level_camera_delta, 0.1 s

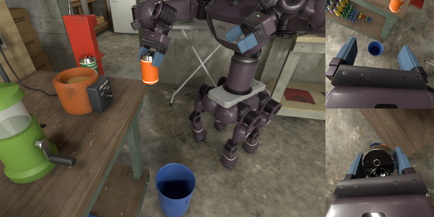R -54 275 674, -35 86 -38, -73 0 68, 64. L 237 187 615, -80 60 -6, -6 2 100, 94. Camera 1266, 0 60 80, 100 1 0

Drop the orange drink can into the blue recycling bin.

R546524481500493499494 L500500500500500500500
